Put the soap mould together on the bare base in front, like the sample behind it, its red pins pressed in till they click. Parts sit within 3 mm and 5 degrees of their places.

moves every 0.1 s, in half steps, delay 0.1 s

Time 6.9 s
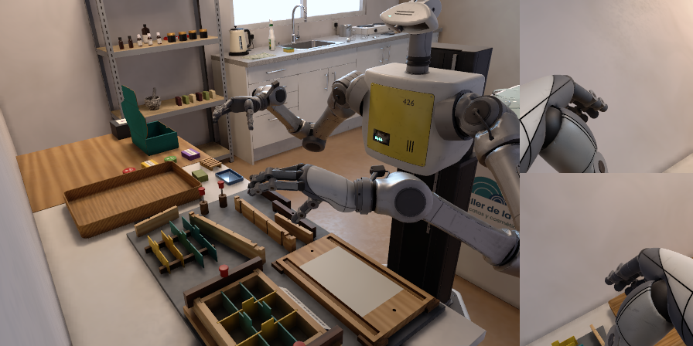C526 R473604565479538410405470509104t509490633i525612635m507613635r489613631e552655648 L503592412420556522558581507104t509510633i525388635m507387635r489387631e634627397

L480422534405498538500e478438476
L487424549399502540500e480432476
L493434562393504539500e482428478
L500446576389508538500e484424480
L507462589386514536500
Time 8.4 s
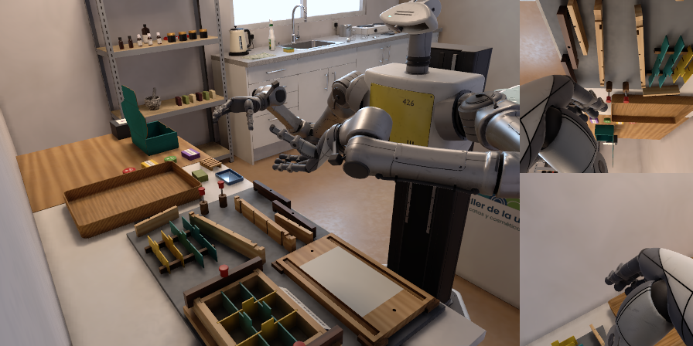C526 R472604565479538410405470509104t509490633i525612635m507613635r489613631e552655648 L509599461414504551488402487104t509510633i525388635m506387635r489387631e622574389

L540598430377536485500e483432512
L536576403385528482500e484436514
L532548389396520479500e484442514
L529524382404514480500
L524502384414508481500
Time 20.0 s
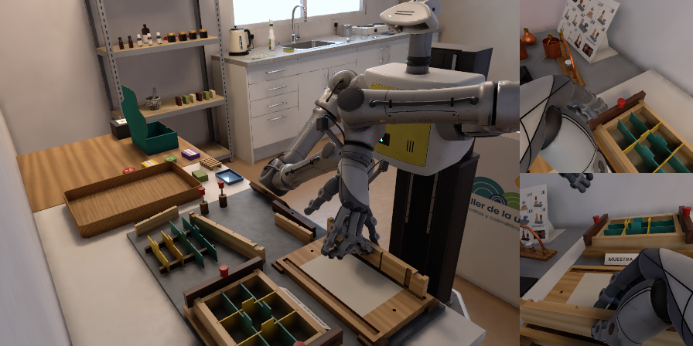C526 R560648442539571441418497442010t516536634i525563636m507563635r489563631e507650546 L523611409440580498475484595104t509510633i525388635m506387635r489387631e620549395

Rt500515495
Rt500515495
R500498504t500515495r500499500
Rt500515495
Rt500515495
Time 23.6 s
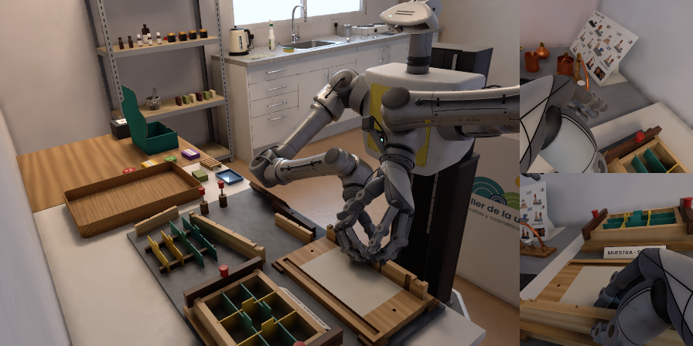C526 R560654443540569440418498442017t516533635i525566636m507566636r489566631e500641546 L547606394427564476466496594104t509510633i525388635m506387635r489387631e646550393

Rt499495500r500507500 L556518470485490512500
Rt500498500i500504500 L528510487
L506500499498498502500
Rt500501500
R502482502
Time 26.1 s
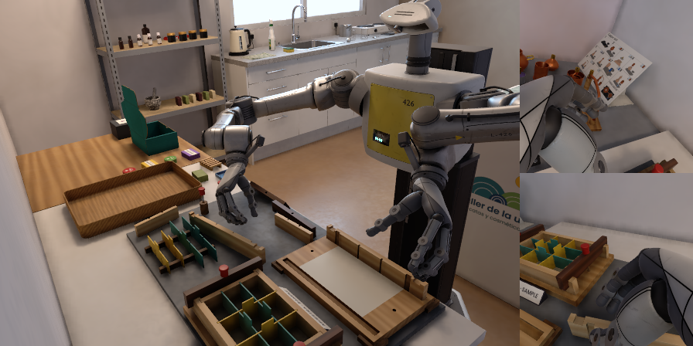C526 R477640473543581460432500427027t515529635i525572636m507572636r489573631e478605598 L554609390424557469462500593104t509510633i525388635m506387635r489387631e653553394

R446532520
R475532511
R491518505
hold
hold
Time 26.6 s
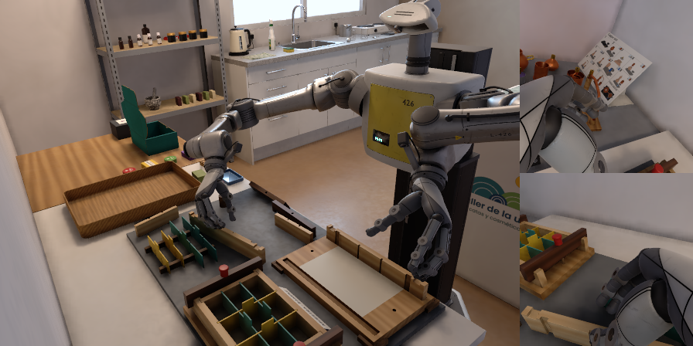C526 R469646476543582461433500426027t515529635i525572636m507572636r489573631e479609600 L554609390424557469462500593104t509510633i525388635m506387635r489387631e653553394

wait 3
R504498500
hold
hold
R502498500
hold
R502502500
R502514502500498500500
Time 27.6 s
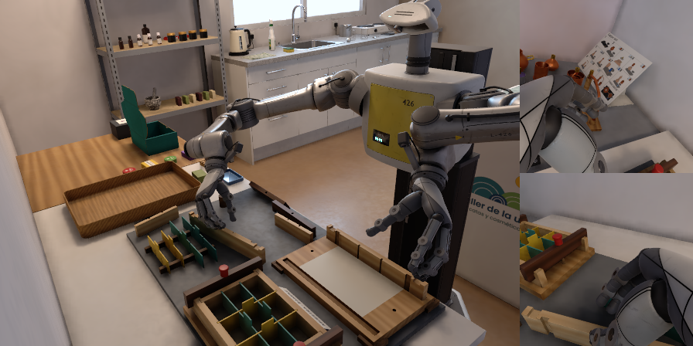C526 R469646475542582461433500426027t515529635i525572636m507572636r489573631e479609599 L554609390424557469462500593104t509510633i525388635m506387635r489387631e653553394

R502530502
R502540502
R502540500
R502532500
R502522502
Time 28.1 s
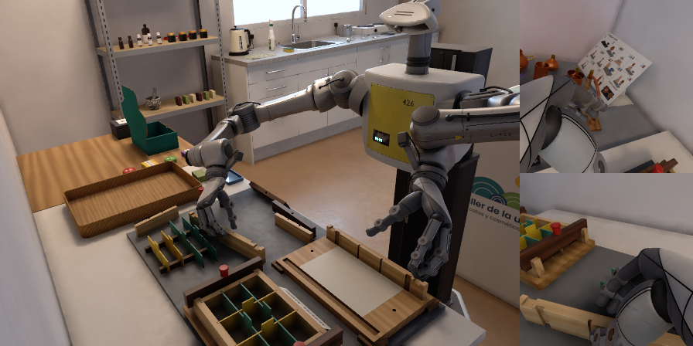C526 R469654475543582462433500425027t515529635i525572636m507572636r489573631e481614599 L554609390424557469462500593104t509510633i525388635m506387635r489387631e653553394

hold
hold
R500498500
Rt501505500i500496500m500496500r500497500
R502498500t501506500i500494500m500494500r500495500
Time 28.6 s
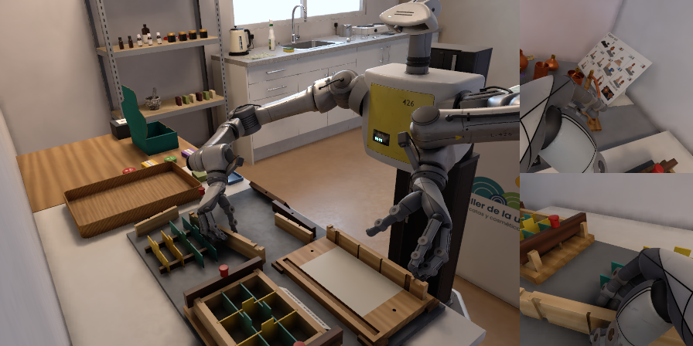C526 R469656475543582462433500425027t515529635i525572636m507572636r489573631e481615599 L554609390424557469462500593104t509510633i525388635m506387635r489387631e653553394

Rt501506500i500494500m500494500r500495500
Rt501505500i500494500m500494500r500495500
Rt501505500i500494500m500494500r500495500
Rt500501500i500494500m500497500r500495500
Rt501506498i499497499m499498499r500494500
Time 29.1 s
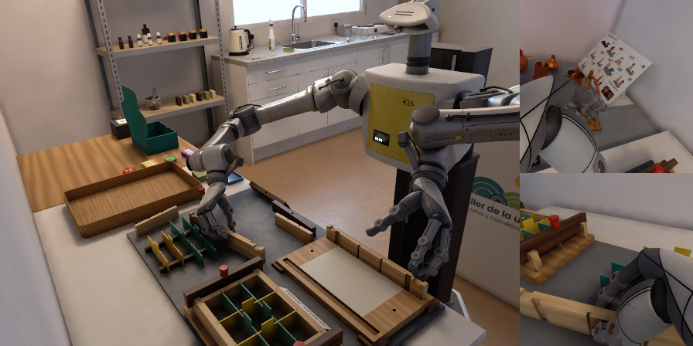C526 R469656475543582461433500425012t516535635i525564636m507564636r489565631e481615599 L554609390424557469462500593104t509510633i525388635m506387635r489387631e653553394

Rt501513496i499495498m499497498r500494500
Rt502520493i498492496m499496497r500498499
Rt502519493r500496498
R502494502t502519494i498490496m500494498
R502488502t502518494i499489496r500497499
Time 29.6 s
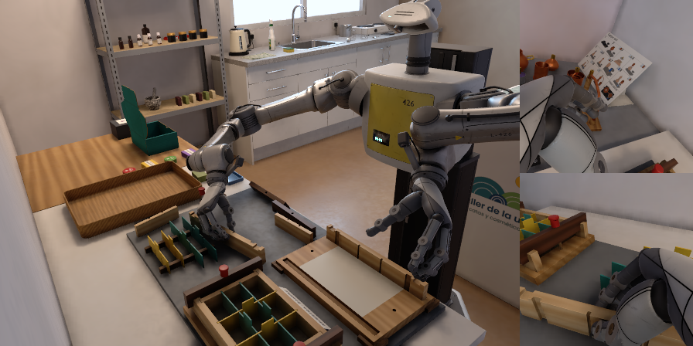C526 R469656475543582462433500425010t516537634i525564636m506563635r489562632e481615599 L554609390424557469462500593104t509510633i525388635m506387635r489387631e653553394

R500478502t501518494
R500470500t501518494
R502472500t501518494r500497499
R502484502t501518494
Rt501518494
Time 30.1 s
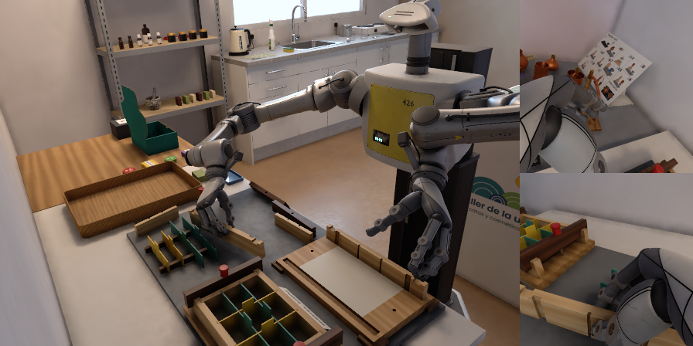C526 R469651475543582461433500425010t516537634i525563635m506563636r489562632e480612599 L554609390424557469462500593104t509510633i525388635m506387635r489387631e653553394

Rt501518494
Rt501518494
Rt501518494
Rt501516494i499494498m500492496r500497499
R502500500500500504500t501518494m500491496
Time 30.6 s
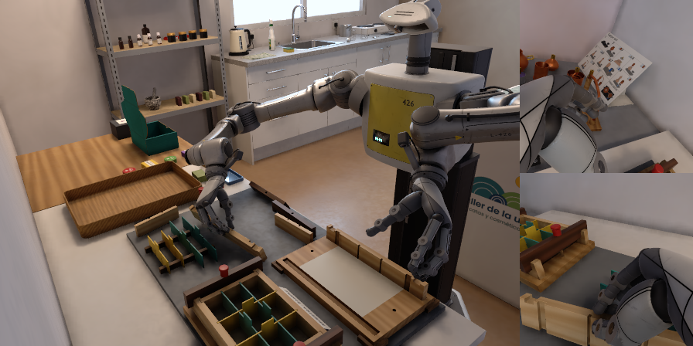C526 R469651475543582461433500425007t517539634i525559634m506564636r489561631e480612599 L554609390424557469462500593104t509510633i525388635m506387635r489387631e653553394

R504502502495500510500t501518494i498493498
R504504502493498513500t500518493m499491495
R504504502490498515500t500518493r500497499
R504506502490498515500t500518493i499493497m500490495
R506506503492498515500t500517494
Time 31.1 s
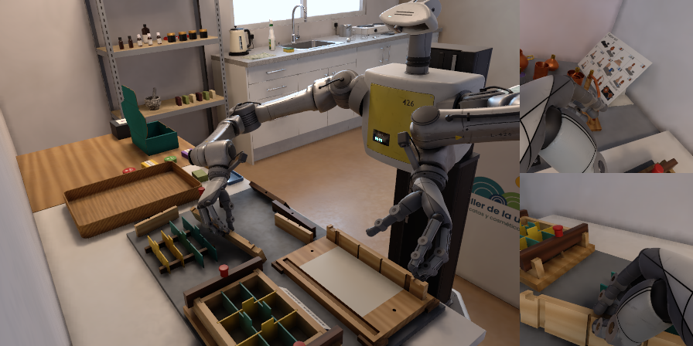C526 R469652475535583457435489425006t517540634i524560635m506564636r488561631e481614602 L554609390424557469462500593104t509510633i525388635m506387635r489387631e653553394

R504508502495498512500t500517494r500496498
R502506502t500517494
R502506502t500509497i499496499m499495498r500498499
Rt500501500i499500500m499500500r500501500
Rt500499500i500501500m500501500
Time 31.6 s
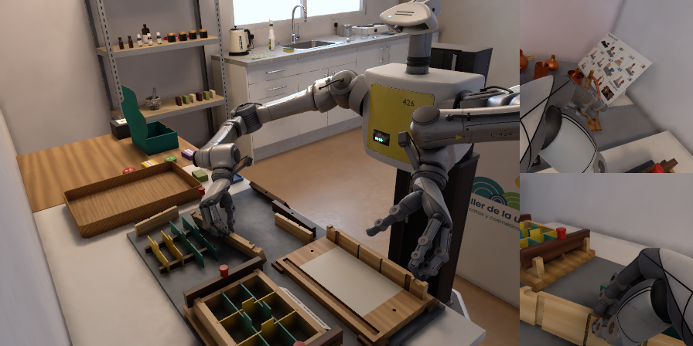C526 R469654475531583454436483425007t517540634i524561635m506565637r488561631e482615603 L554609390424557469462500593104t509510633i525388635m506387635r489387631e653553394

Rr500501500
Rt500499500i500501500m501500499r500501500
Rt500499500m500500499r500501500
Rt499495500i500505500m500504499r500505500
Rt498490500i500511500m500507499r500510500
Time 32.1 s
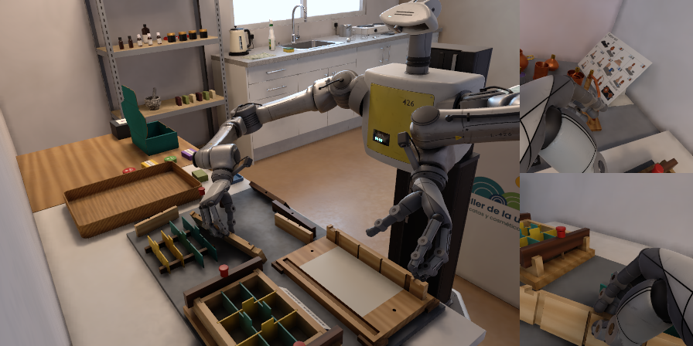C526 R469654475531584455436483425014t516536634i525563635m507569637r488564631e482615603 L554609390424557469462500593104t509510633i525388635m506387635r489387631e653553393

Rt499492500i500512500m500507498
Rt499496500i500509500m500503499
Ri500501500m500499500r501501500
Ri500498500
R502500500502502496500m500498500
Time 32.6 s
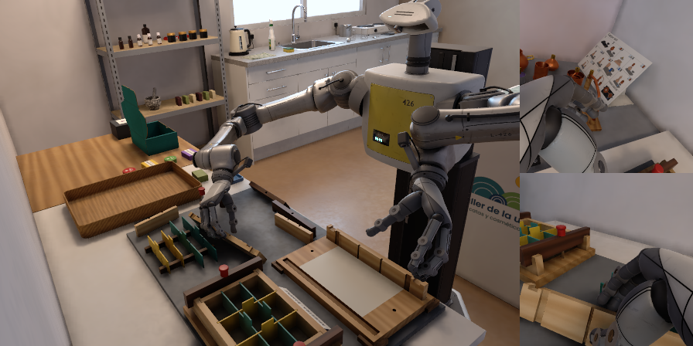C526 R469655475531584455436483425029t515529634i525574635m507574635r489573632e482615603 L554609390424557469462500593104t509510633i525388635m506387635r489387631e653553394

R500504500507502487500
R498506500510502481500i500499500
R498508498512502477500
R500506500512502483500
R502504502507502491500i500498500
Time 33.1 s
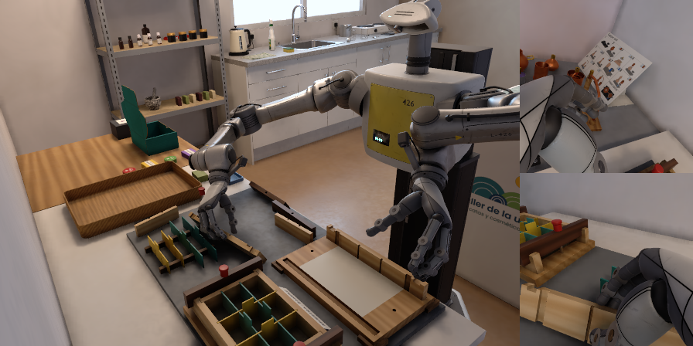C526 R470656475542582461434499425028t515529634i525573635m507573635r489572631e481615599 L554609390424557469462500593104t509510633i525388635m506387635r489387631e653553394

hold
hold
Rt500503500i500498500m500496500r500496500
Rt501504500i500496500m500495500r500495500
Rt501504500i500495500m500495500r500494500
